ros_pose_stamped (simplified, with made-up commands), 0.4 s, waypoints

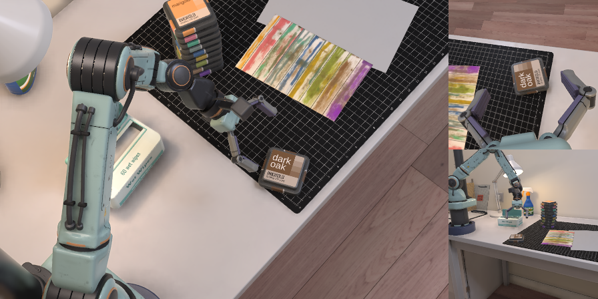R 380 2 108, 24 -65 -72, -94 -34 -1, 92. Camera -14 -315 1170, 29 31 -91, 62 -78 -7
pose: {position: {x: 0.3799, y: 0.0018, z: 0.1078}, orientation: {x: 0.758, y: -0.532, z: 0.310, w: 0.214}}
gripper: {position: 0.0920}

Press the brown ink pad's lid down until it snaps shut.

pose: {position: {x: 0.3791, y: 0.0052, z: 0.1110}, orientation: {x: 0.758, y: -0.532, z: 0.310, w: 0.214}}
